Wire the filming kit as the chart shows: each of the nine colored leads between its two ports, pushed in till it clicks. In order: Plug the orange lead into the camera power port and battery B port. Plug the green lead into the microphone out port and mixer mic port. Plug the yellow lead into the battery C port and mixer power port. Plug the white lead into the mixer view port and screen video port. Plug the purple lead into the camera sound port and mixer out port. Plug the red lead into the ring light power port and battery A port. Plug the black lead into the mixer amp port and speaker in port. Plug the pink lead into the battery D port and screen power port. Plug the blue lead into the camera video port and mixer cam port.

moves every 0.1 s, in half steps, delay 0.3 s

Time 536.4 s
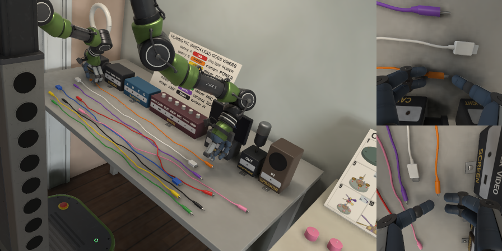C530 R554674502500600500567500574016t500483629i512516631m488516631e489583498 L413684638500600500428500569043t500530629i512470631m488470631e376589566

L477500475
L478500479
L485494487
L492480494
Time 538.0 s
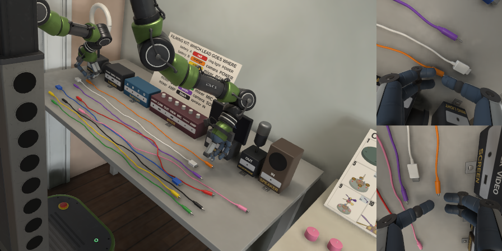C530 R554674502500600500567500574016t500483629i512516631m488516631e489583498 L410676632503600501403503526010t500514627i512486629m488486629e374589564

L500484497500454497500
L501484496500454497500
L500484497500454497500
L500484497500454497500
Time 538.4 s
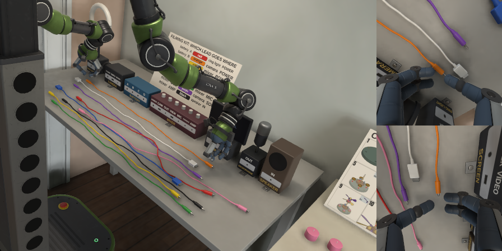C530 R554674502500600500567500574016t500483629i512516631m488516631e489583498 L410674632504600502400504502017t500517630i512484631m488483631e376589566

L500486497498452496500
L501486496498452496500
L503484497500454497500
L500484497501456496500
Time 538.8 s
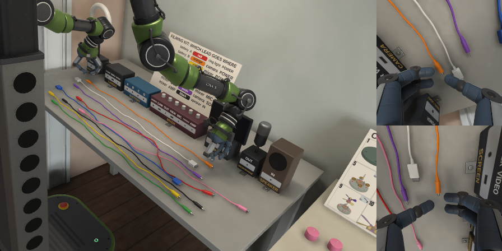C530 R554674502500600500567500574016t500483629i512516631m488516631e489583498 L411671632505600504404506471017t500518630i512483631m488483631e376589567

L500484497504456493500
L498486496506456490500
L498490496506458490500
L500492497506460490500
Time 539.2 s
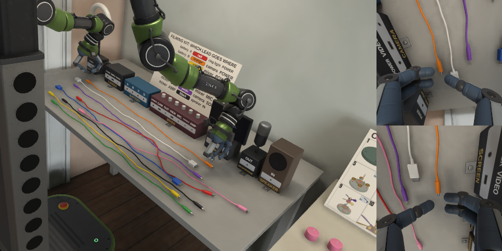C530 R554674502500600500567500574016t500483629i512516631m488516631e489583498 L411669631507600506416509447017t500518630i512483631m488483631e376589567

L500494497504470493500
L500494497
L498494499501492498500
L498494499
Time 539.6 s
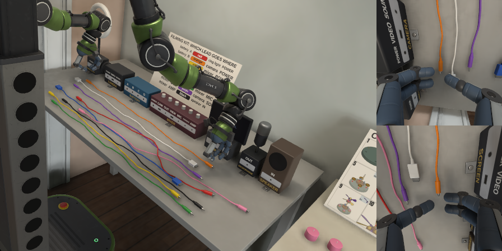C530 R554674502500600500567500574016t500483629i512516631m488516631e489583498 L411667631510599512429516431017t500518630i512483631m488483631e375589565

hold
hold
hold
R489510507 L500514500
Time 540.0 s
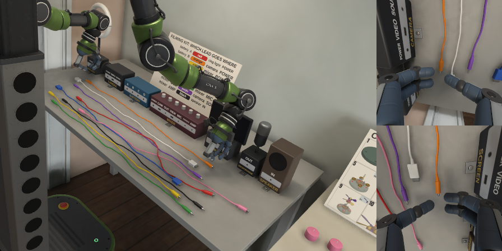C530 R554674502500600500567500574016t500483629i512516631m488516631e489583498 L411667631510599512431516429017t500518630i512483631m488483631e374589564

R481526513500502500500 L500530503497500500500
R475544518500504500500 L502554504
R475554518500506500500 L502568507496498502500
R481548513 L502574504
R489536507500504500500 L500568503497496503500
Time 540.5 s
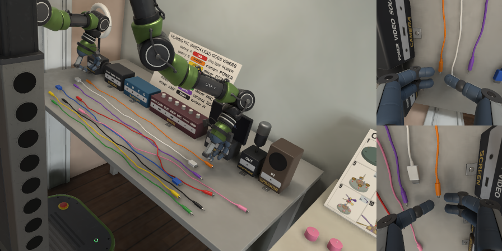C530 R552678503500600500568500574016t500483629i512516631m488516631e489583498 L412671631510599511431515429017t500518630i512483631m488483631e376589566

L500552500
R496508499 L498534499497498500500
L500518500
R497506500t500499502 L500512500
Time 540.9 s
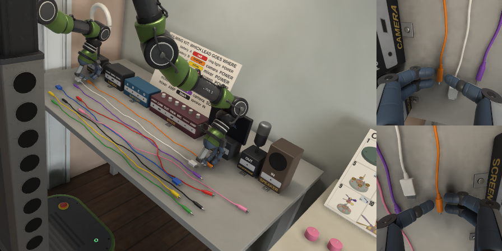C530 R550684505500600499569501572016t500483628i512516631m488516631e492581500 L412683632508599510432513428017t500518630i512483631m488483631e379588572

Rt500498502 L500510500500500500500
Rt500502502i500496500m500496500 Lt500499503i500504500m500504500
Rt500503501i500495500m500495500 L502508501t500498503i500505500m500505500
Li500505500m500505500
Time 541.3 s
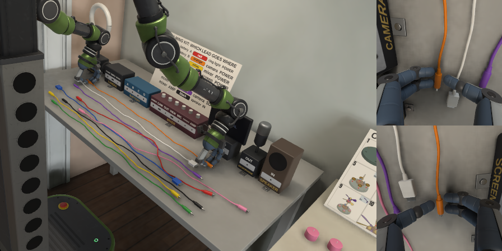C530 R550684505500600500570500572015t500484628i512516630m488516630e493581500 L412684632508599509432512427015t500515627i512483631m488483631e380588574

Rt500503501i500495500m500495500 Lt500498503i500505500m500505500
Rt500498501i500495500m500500501 Lt500504503i500505500m500500499
Ri500498500m500501500 Lt500502502i500501499m500501499
Rt500501500i500500499m500499499 Lt500499500i500502498m500503498
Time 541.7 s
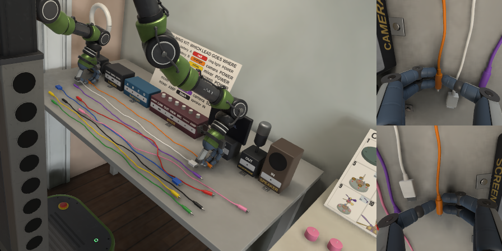C530 R550684505500600500570500572008t500487628i512512630m488512630e493581500 L412684632508599509432512427007t500512627i512488631m488487631e380588574

R498506499t500503499i500500499m500498499 Lt500497500i500502498m500504498
Rt500505499i500498499m500496499
hold
Rm500497499
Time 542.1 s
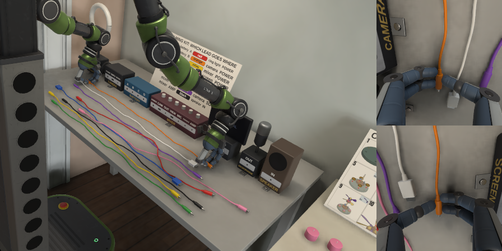C530 R550684505500600500570500572008t500486628i512510630m488511630e493581500 L412684632508599509432512427006t500512626i512489630m488488630e380588574

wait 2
R497502500 L502504501
R497500500 L502500501
R497498500
L500498500
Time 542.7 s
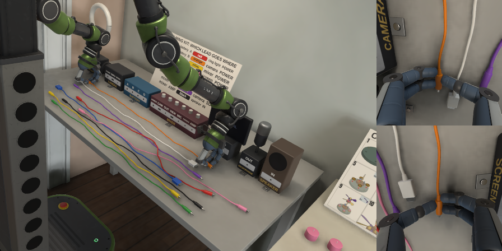C530 R550685505500600500570500572006t500487627i512510630m488511630e493581500 L412685632508599509432512427006t500511626i512489630m488488630e380588574

R498494499 L498494499
R498488499 L498490499
R498482499 L498484499t500497499i500504498m500504499
R498476499 L498478499i500503498m500503499
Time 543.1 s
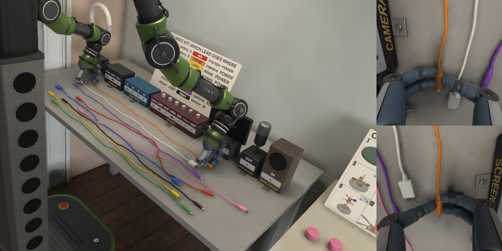C530 R550684505500600500570500572006t500487628i512510630m488511630e492582500 L412684632508599509432512427006t500512628i512489630m488488630e380588573

R496476499t500502499m500497499 L498476499t500498499i500502499m500502500
R498476499 L497476497
R498482499 L497484500
Lt500497499m500503499
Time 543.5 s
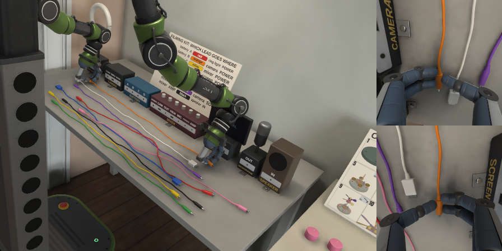C530 R550681505500600500570500572006t500487628i512511630m488511630e489583499 L412681632508599509432512427006t500512628i512489630m488488631e379588572

hold
hold
hold
L498498499
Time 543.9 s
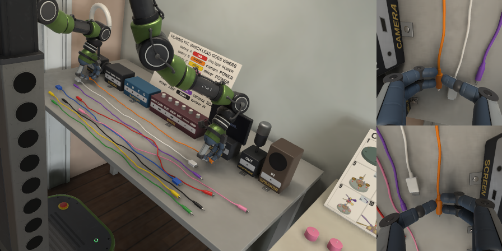C530 R550679505500600500570500572006t500487628i512510630m488511630e488583499 L412679632508599509432512428006t500512628i512489630m488488631e379588571

R500500500
hold
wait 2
R490492505501490498500t500503499 L498498499500512500500t500496497i500503499m500504498
R480484514501480498500t500506496i500495497m500495497 L498492499500524500500t500493495i500505498m500506497
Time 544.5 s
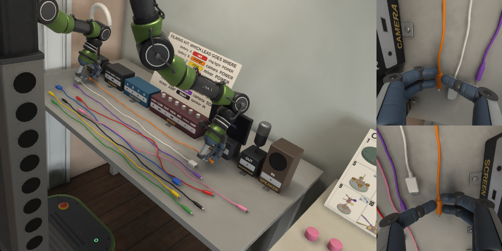C530 R550679505500600500570500572006t500487628i512510630m488511630e488583499 L412679632508599509432512428006t500512628i512489630m488488631e378588571

R460470532503468500500t500508496i500494497m500493497 L497484500502536501500t500491494i500507497m500507496
R444458547503462500500i500493497 L497478500502542501500t500492495
R431454560503458500500m500493497 L498474499502546501500t500494497i500507496m500508496
R424456564502458501500t500508495i500492496m500492496 L500472497502548501500
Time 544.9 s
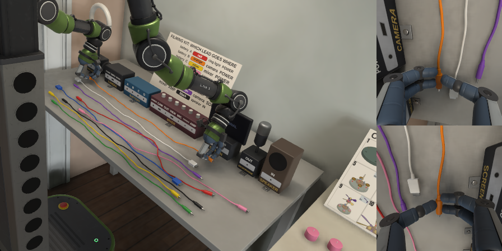C530 R546676508500600501560499580005t500488627i512510630m488510630e483585499 L412677632509599508423512438004t500510626i512489631m488489631e378588570

R419466568502458501500t500510494i500491495m500491495 L500470497500548503500
R418474569503458500500t500511493i500490494m500490494 L501472496500548503500
R418484569503458500500 L504472493500548503500
R419488571503458500500 L503474490502548501500
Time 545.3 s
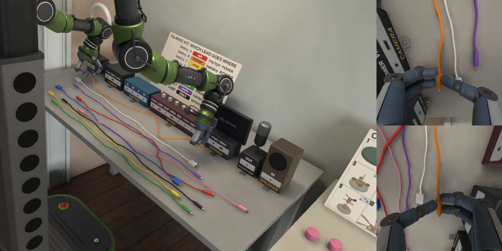C530 R536670518500600501542499591004t500489627i512509630m488510630e469588497 L412673632510599506410512458004t500510627i512489631m488489631e377589568

R418492569502456501500 L507478485502548501500t500493497i500508496
R417494571503456503500 L508486481502548501500t500493496m500508495
R417496571504458501500 L514494480502548501500t500492496
R418496572504458501500 L515502482502548501500i500508495m500509495
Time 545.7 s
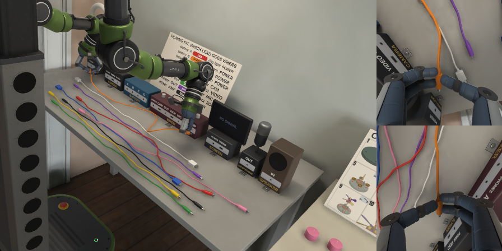C530 R522667530500600502518498598004t500489627i512509630m488510630e461589494 L413669630510599503402511485004t500510627i512490631m488489631e374589564

R419496571504458501500 L519510487502548501500
R419496571504458501500 L519514493502548501500
R417496571504458501500 L521516500502550501500
R417496571502458501500 L520518504502550501500
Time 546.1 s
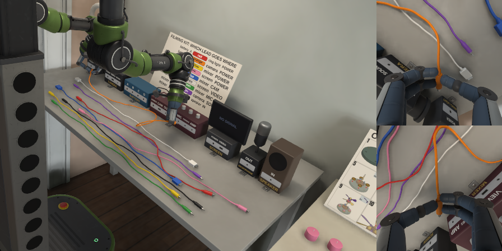C530 R508667543499600503493497600004t500489627i512509630m488510630e457589492 L416669627510600501401510514003t500510627i512490631m488489631e372589562

R417496571502456501500 L518518507502548501500
R418496572503456503500 L516518509502548501500
R418496572504458501500 L517516511502548501500
R418498572504458501500 L517516511502548501500
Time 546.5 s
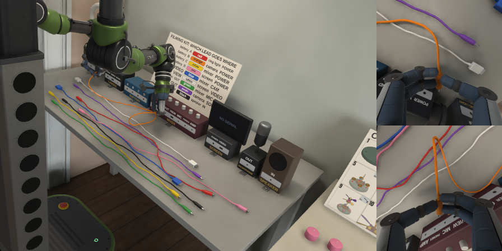C530 R493666556498600503465496594004t500489627i512509630m488510630e457589492 L420673628508600499411508545003t500510627i512490630m488489631e373589563

R418498569503458503500 L515514513502544501500
R419500571503458503500 L514512512502538501500
R424500564503458503500 L511506509
R432500558503458500500 L508502506501512498500
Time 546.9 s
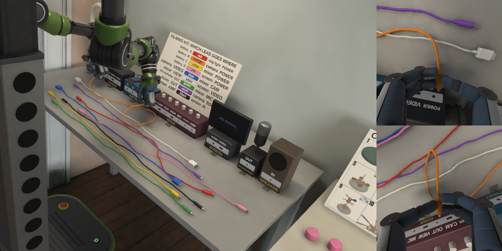C530 R480666567497600504445495584004t500489627i512509630m488510630e458588497 L422675630507600497424507565003t500510627i512490630m488489631e373589563

R450500541503460500500 L505500504
R465498528502466501500 L505500504
R481500513502478501500
L503500500
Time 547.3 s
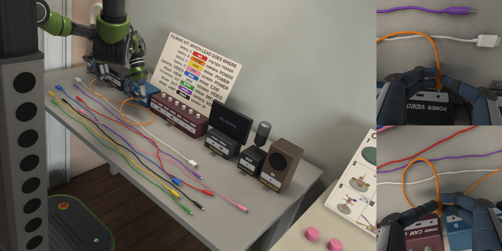C530 R469666578496600504427494568004t500489627i512509630m488510630e457588503 L424676632507600497432507573003t500510627i512490630m488489631e374589564

hold
L501498498
hold
hold
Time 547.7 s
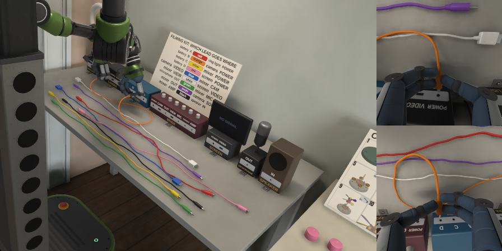C530 R467666580495600504421493560004t500489627i512509630m488510630e457588504 L424676632507600497432507573003t500510627i512490630m488489631e375589565

hold
hold
L501498498
hold
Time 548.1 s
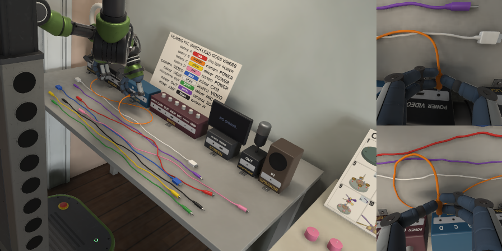C530 R467666580495600504421493560004t500489627i512509630m488510630e457588504 L425676632507600497432507573003t500510627i512490630m488489631e375589565

hold
hold
hold
hold
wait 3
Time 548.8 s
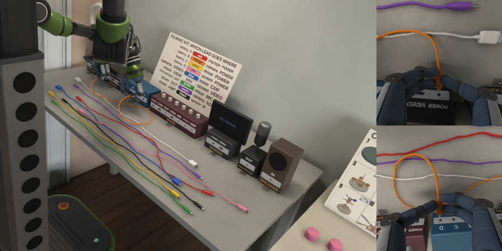C530 R467666580495600504421493561004t500489627i512509630m488510630e457588504 L425676632507600497432507573003t500510627i512490630m488489631e375589565

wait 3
L505500504497502503500
L508502509496502505500
L511502512496502505500
L511502512
L511498509
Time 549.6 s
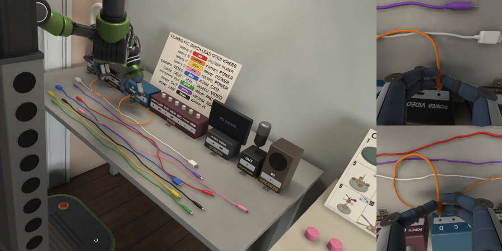C530 R466666579495600504421493561004t500489627i512509630m488510630e457588504 L425676633506600496432507573003t500510627i512490630m488489631e376589566

L509496508
L511494509
L511492512t500491495i500509495
L514492514t500490494m500510494
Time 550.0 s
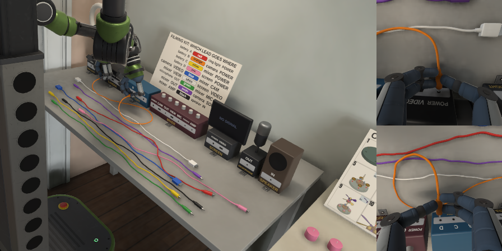C530 R467666580495600504421493561004t500489627i512509630m488510630e457588504 L427677635504600494432507573003t500510627i512490630m488489631e379589568

L516492516i500510494
L517492517t500493496i500508495m500509495
L517492520t500495498i500507497m500507497
L517492520
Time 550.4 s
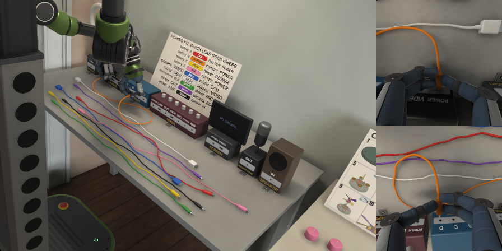C530 R466666579495600504421493560003t500489627i512509630m488510630e457588504 L428676635504600494432507573003t500510627i512490631m488489631e380588570

L512494513
L508494506
L502498501
L497500497t500494496i500509494m500507495
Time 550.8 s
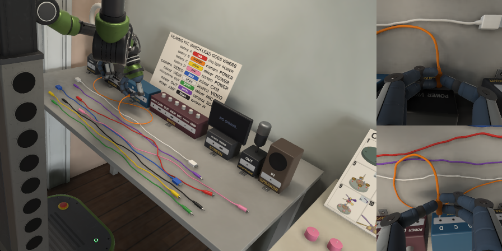C530 R466666579495600505421493560003t500489627i512509630m488510630e457588504 L429676637504600494432507573003t500509627i512489632m488490631e381588571

L494502492
hold
L495502493t500493496m500508495
Lt500492495i500510494
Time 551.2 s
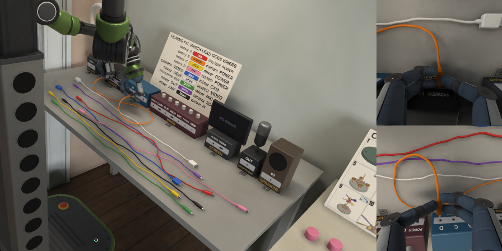C530 R467666580495600504421493561003t500489627i512509630m488510630e457588504 L429676637505600495432507573003t500509627i512489632m488490631e380588570

Lm500509495
Lt500491495
Lt500491494i500511493m500510494
Lt500495497i500506497m500505497
L497502497t500501500i500500501m500501500
